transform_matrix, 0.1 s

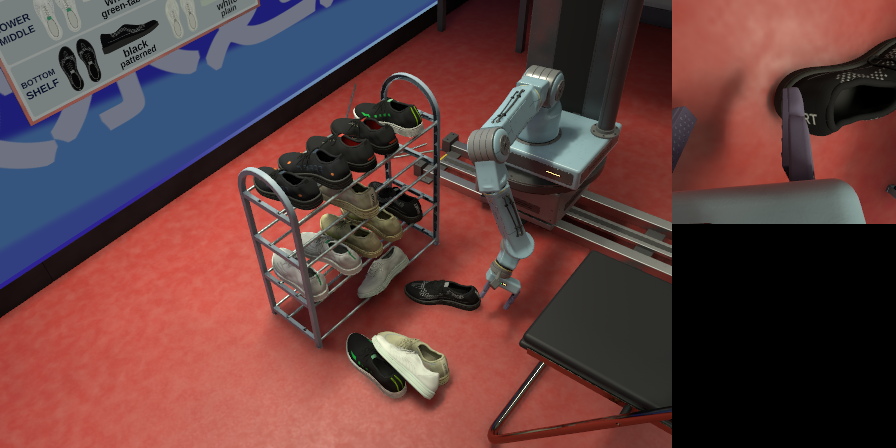R 577 136 88, 51 -21 -83, 35 -83 43, 72. Base. Camera 1738 748 1593, -51 -54 -67, -66 75 -10
matrix: 0.785 0.354 0.509 0.577 0.513 -0.832 -0.212 0.136 0.348 0.427 -0.834 0.088; gripper: 0.072
base: 0.000 0.000 0.000

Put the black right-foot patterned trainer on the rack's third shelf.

matrix: 0.823 0.092 0.560 0.567 0.344 -0.866 -0.363 0.137 0.452 0.492 -0.744 0.086
